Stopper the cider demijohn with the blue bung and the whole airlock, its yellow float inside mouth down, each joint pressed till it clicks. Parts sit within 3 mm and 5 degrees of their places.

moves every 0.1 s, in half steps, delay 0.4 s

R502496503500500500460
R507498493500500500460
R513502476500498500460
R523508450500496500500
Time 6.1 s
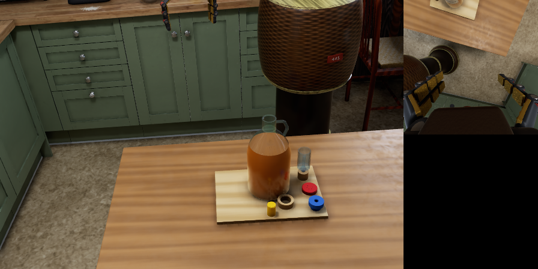C536 R480633583500600500405500469132e550496623

R534514427500494500460
R543518411500492500460
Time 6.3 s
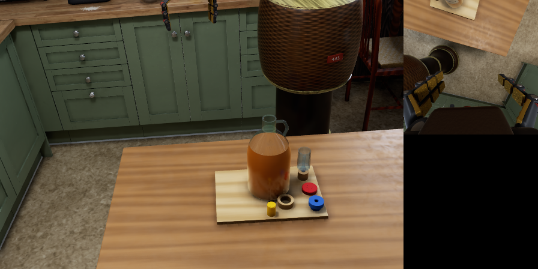C536 R481633582500600500405500468132e550496623

R544518406498492501460
R546516405497492500460
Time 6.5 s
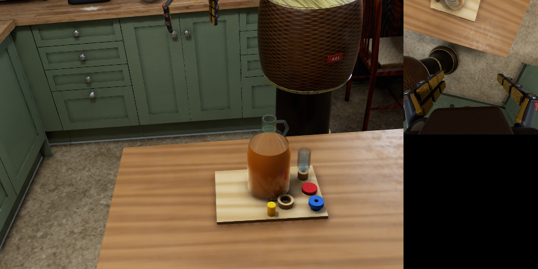C536 R483634577500600500406500467122e550497620

R546516405497492500460
R544516406497492500461
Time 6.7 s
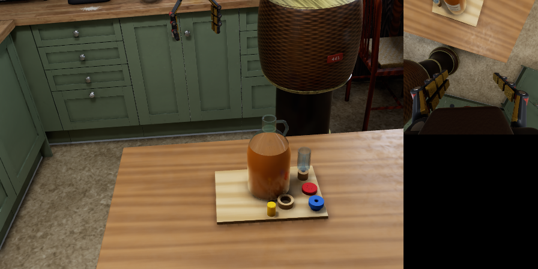C536 R486636570500600501406500465110e550497618

R544518406497492500500
R544518403497492500500
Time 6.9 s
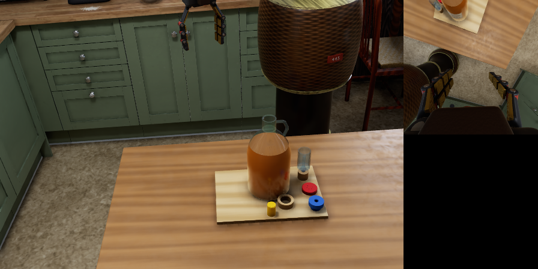C536 R492638556499600501408500462086e550500609

R544518403497492500500
R544516403497492500500
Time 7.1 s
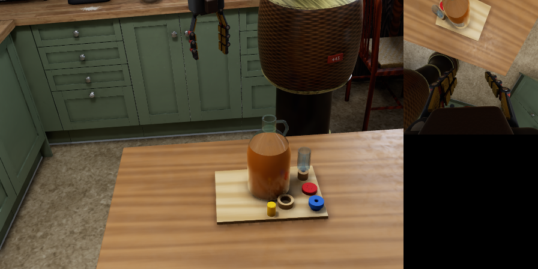C536 R497640545499600501409500459068e551503603

R544516403497492500500
R546518405497492500500
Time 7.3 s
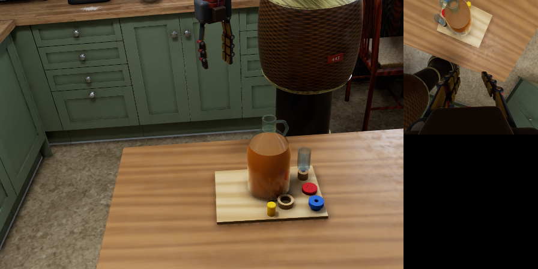C536 R502643534499600501410500456050e551506597

R546518405497492500500
R544516403497492500500
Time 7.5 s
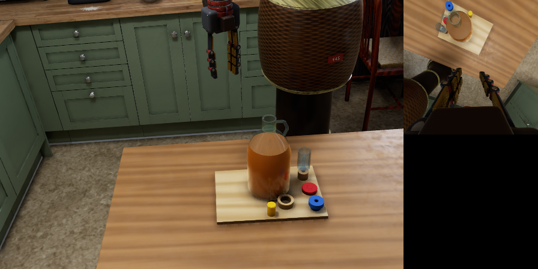C536 R505645526499600501411500454048e552508593

R543516404497492500500
R543518404497492500500
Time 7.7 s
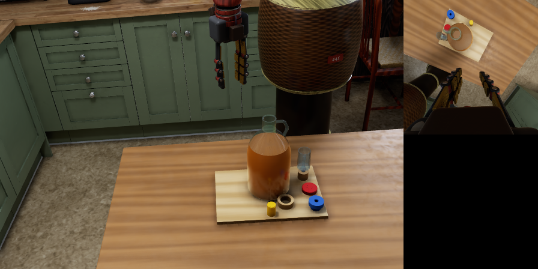C536 R511648512500600501413500451048e553514583

R544516403497492500500
R544524406498492501500
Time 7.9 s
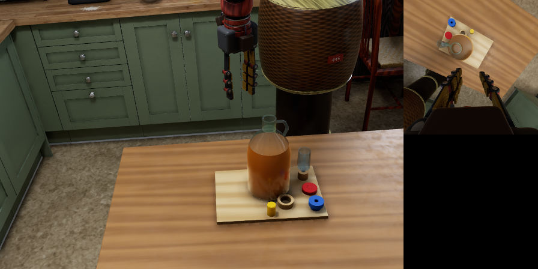C536 R515649504500600500414500449048e554516580

R542534410498492501500
R537556423497492500500
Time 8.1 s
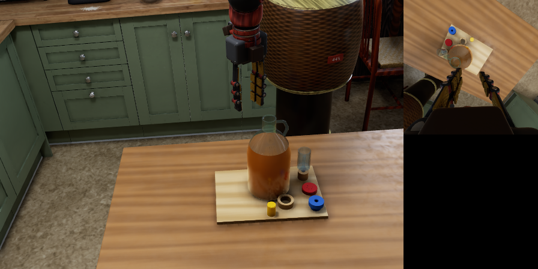C536 R519651493500600501415500447048e555521573

R529576443497492500500
R520594469497492500500
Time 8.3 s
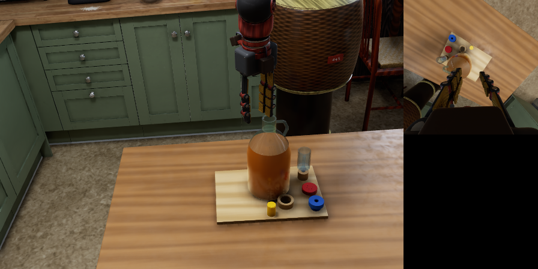C536 R525655479500600501417500444048e558530563

R510602493496492501500
R503604508496492501500
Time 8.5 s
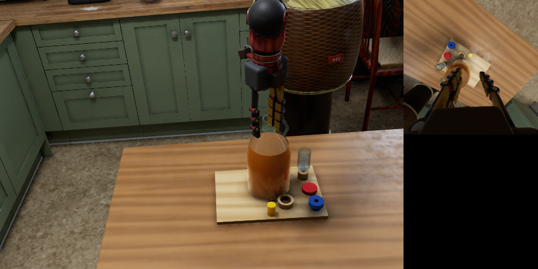C536 R529661470500600501419500441048e559539556

R500604514497492500500
R500604514497492500500
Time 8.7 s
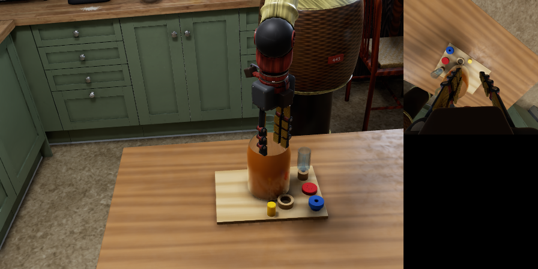C536 R532671466500600501421501439048e560548552

R500602514497492500500
R499582513498494501500
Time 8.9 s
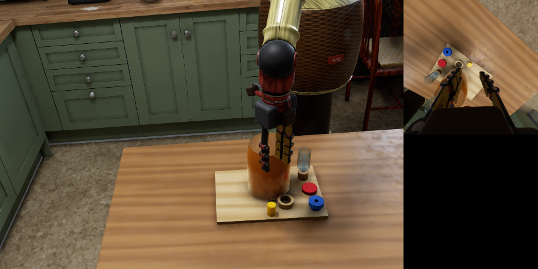C536 R532683466500600501423500436048e559555550

R498556511498496501500
R499526506
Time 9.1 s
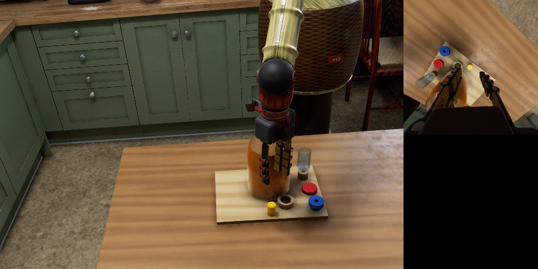C536 R532695467500600501425500434048e558563548

hold
R501498504
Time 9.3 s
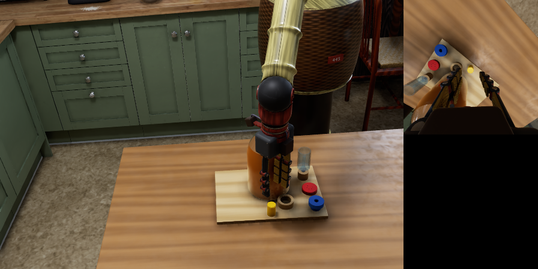C536 R532705468500600501427501432048e558570546

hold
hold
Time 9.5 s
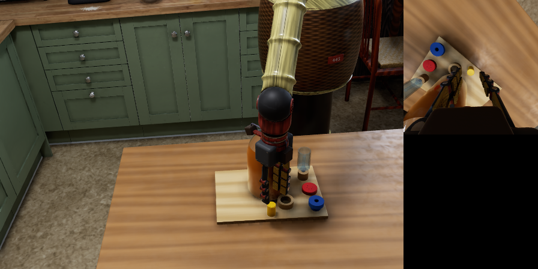C536 R532708468500600500427500431048e558571546

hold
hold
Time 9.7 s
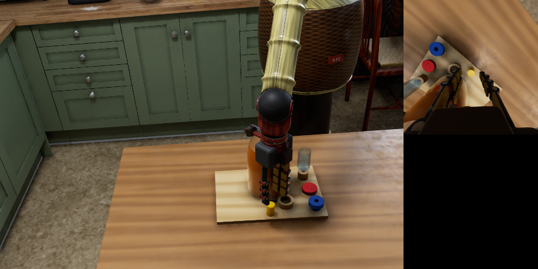C536 R532709468500600500427500431048e557572546

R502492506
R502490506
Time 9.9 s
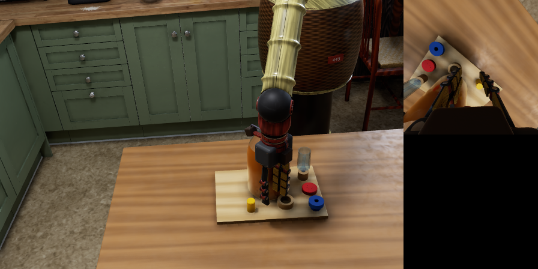C536 R532709468500600500427500431048e557572546

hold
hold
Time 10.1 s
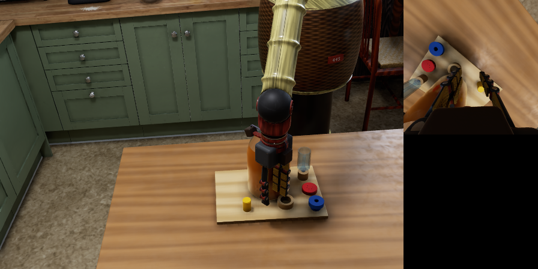C536 R532709468500600500427500431048e557572546

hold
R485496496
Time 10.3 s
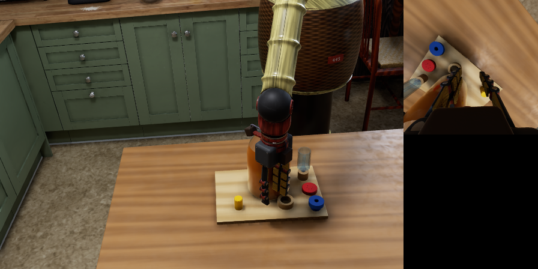C536 R532709469500600500427500431048e557572546

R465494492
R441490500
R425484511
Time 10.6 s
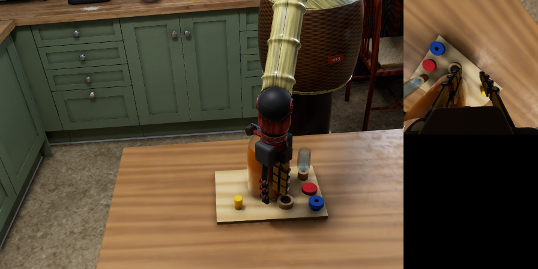C536 R532708469500600500427500431048e557572546

R425484533
R437486546
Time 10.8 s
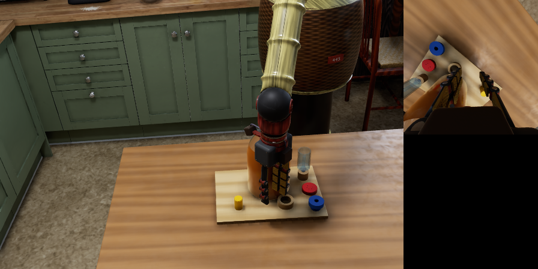C536 R530708468500600500427500431048e555574546

R461500539
R482514523
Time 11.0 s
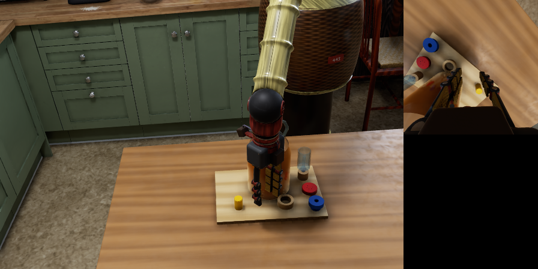C536 R523708468500600500427500432048e551575547

R497514510
hold
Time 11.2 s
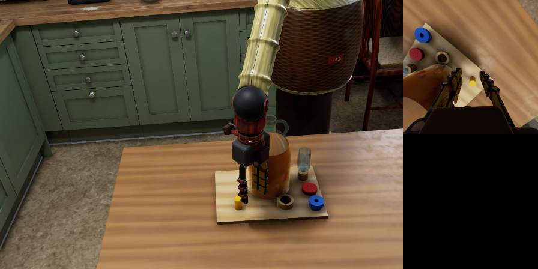C536 R514707472500600500427500431048e547572550

hold
R501494504
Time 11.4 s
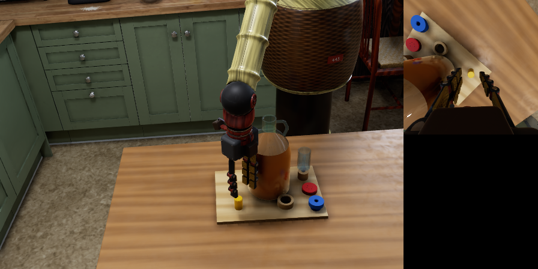C536 R511707475500600499427500432048e546572551

hold
hold
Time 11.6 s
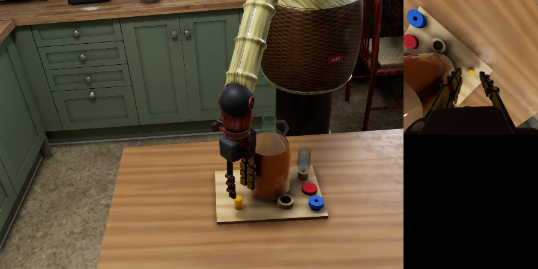C536 R510709476500600500427500431048e545574551

R501510502
R500524503
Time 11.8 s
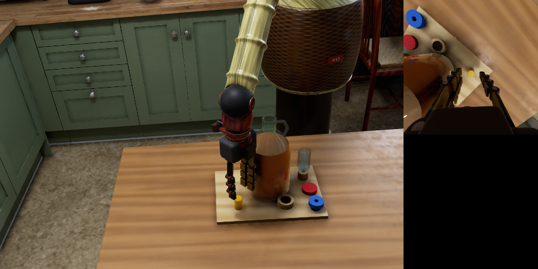C536 R510709476500600500427500431048e545573551

R501530504
R501526504
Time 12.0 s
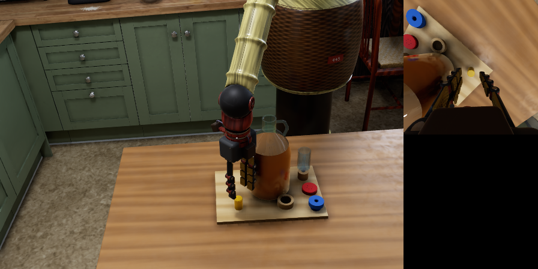C536 R510709476500600500427500431048e545573551

R501522504
R501516504
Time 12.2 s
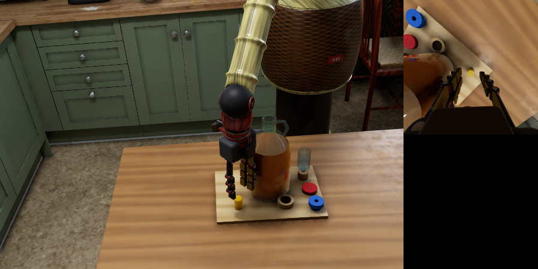C536 R510711476500600500427500432048e545576550

R501504502
hold
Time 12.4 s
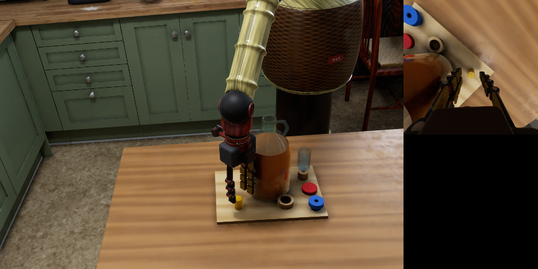C536 R510714476500600500427500431048e545578550

R502496503498500501471
hold
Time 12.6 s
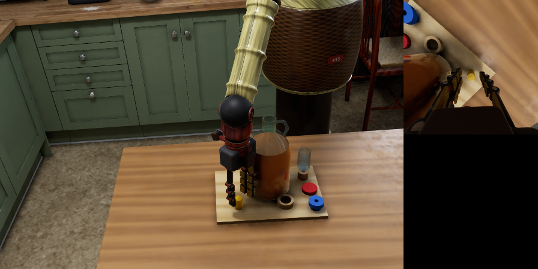C536 R510717476500600500427500431048e544581550

hold
hold
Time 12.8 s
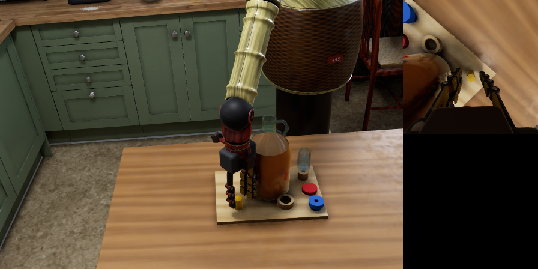C536 R510718476500600500427500431048e544581550

hold
hold
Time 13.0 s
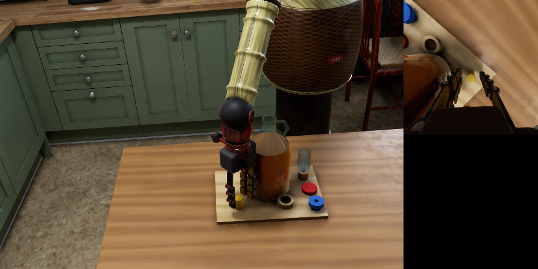C536 R510718476500600500427499432048e545581550

hold
hold
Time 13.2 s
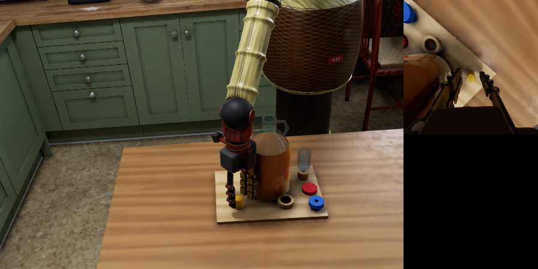C536 R510718476499600499427499432047e545581550

hold
hold
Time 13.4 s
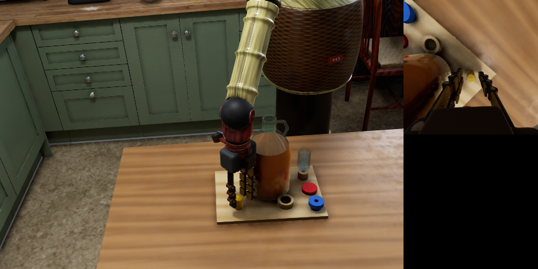C536 R510718476499600499427499432039e545581550

hold
hold
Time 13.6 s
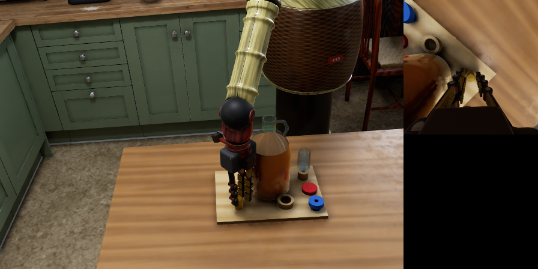C536 R510718476499600499427499431024e545581550

R501480502
R501460502500502500500
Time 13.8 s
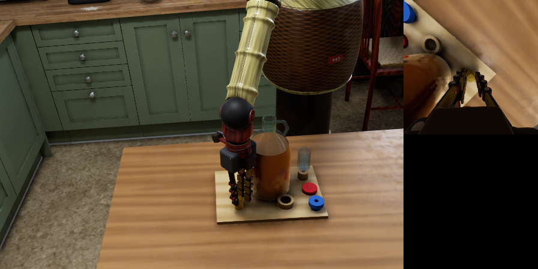C536 R510718476499600499427499431023e545581550

R501432502500504500500
R501412504500506500500
R501394502500508500500
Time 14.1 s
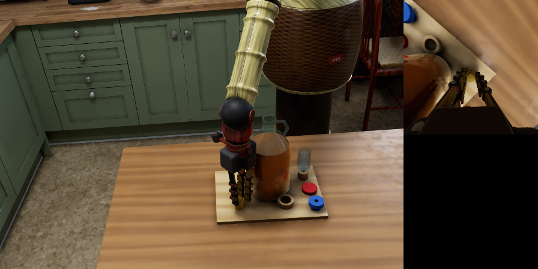C536 R510717476499600499427499431023e545580550

R506390501502510499500
R519394492502508499500
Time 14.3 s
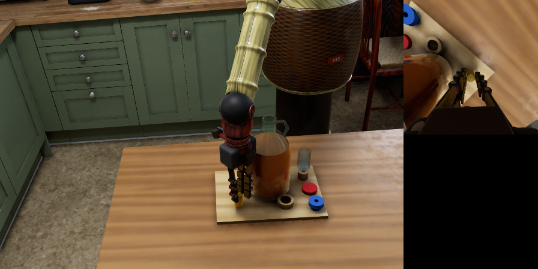C536 R510713476499600499426499432023e545578550

R536402482502508499500
R559420469502510499500
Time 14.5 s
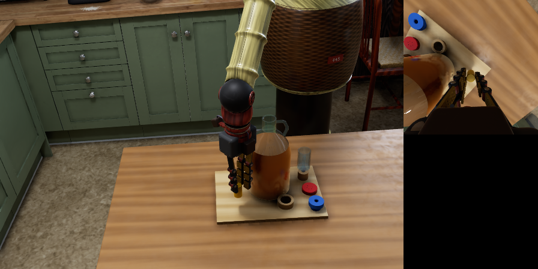C536 R510703476499600499425498434023e545570551

R577440456502510499500
R588464451502508499500
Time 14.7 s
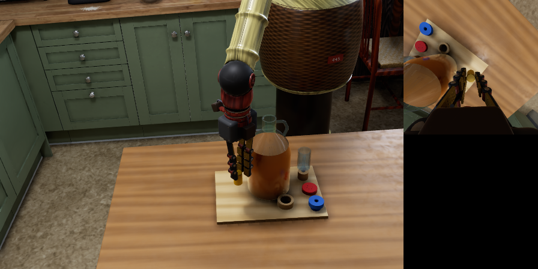C536 R511691476499600499422498437023e546561553

R592480450500508500500
R594486449500510500500
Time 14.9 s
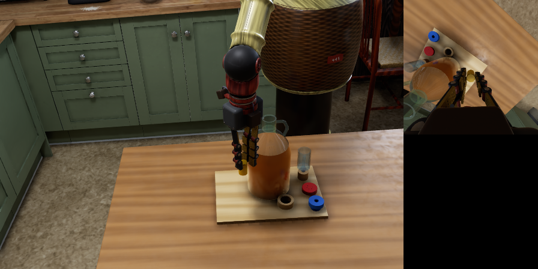C536 R517679472499600499420499440023e552552554

R593486452499510498500
R597486464499508498500
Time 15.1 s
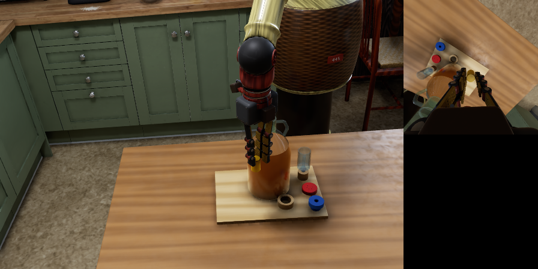C536 R527675466500600500418499443023e557551551

R597484481497508500500
R580482527498510501500
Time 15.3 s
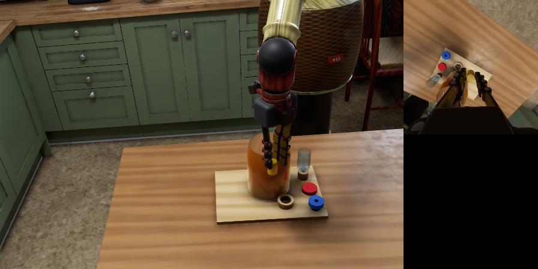C536 R537674460499600500416499446023e563553549

R556482573500510500500
R529480601500508497500
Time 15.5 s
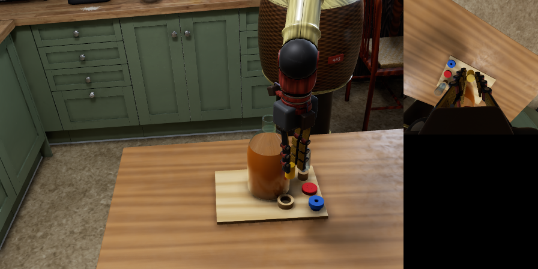C536 R545674456500600500414500448023e565554547

R506484610500508497500
R497488612502510499500
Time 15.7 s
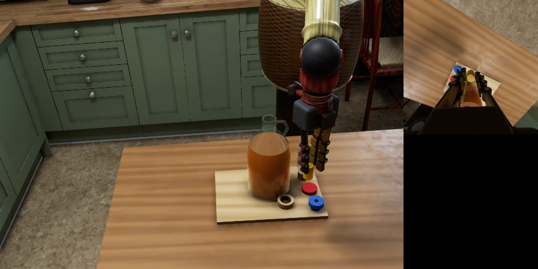C536 R557673456499600500412499452023e573549548

R498492609503510500500
R502504604503508500500
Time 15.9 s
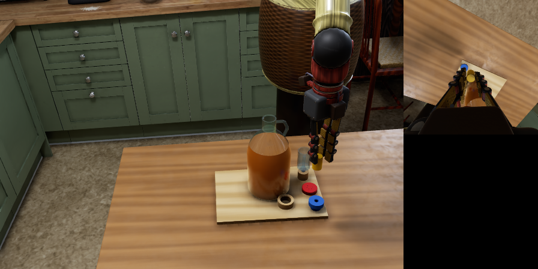C536 R561671467499600499411499455023e575540553

R503518598502508499500
R501532578502508499500
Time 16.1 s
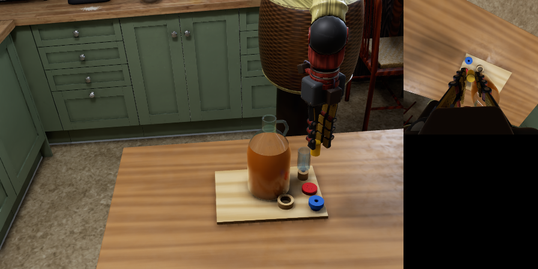C536 R560670479500600498409499458023e575532559

R499542554503506500500
R500552534503506500500
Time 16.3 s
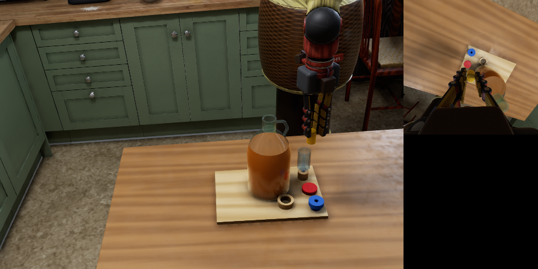C536 R560670488499600498408499461023e575529562

R500558522
R502550513500504500500
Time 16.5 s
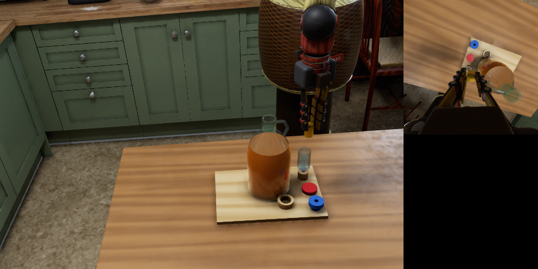C536 R561673498500600498407499463023e575525566

R503534508
R502516506498502501500
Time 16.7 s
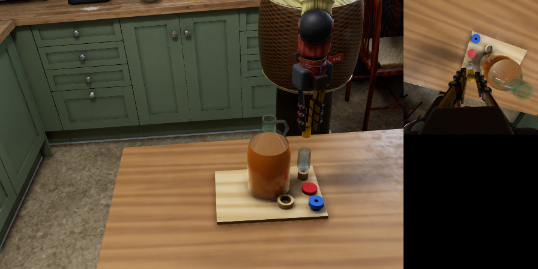C536 R560678502500600500406500466023e574526567

hold
hold
